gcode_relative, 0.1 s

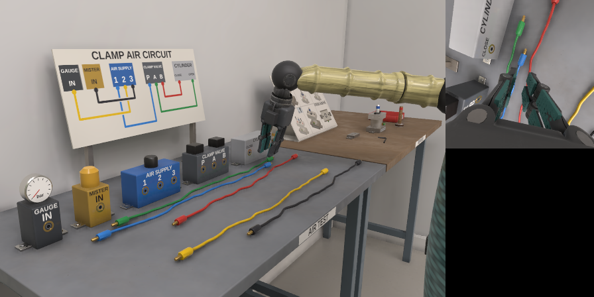R 773 -346 80, 28 -5 -96, -95 -17 -27, 21. Camera 52 607 377, 67 -70 -25, -72 -69 0

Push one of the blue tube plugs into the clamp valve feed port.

G91 G1 X8.1 Y-3.3 Z-10.8 A0.7 B4.1 C-0.2 S21.4
